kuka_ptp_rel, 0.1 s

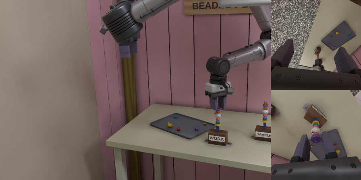R joints -32 12 -40 114 -12 -82 91, 98 -77 172, 0 0 -100, 77 64 0, 30. L joints 61 18 -79 102 63 -96 79, 449 8 421, 0 0 -100, 0 -100 0, 94. Torso joints 690. Base. Camera 23 1317 665, 29 -92 -28, -96 -28 -6

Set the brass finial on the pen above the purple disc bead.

R: PTP_REL {A1 -0.51, A2 0.12, A3 1.77, A4 0.49, A5 0.71, A6 0.31, A7 1.43}
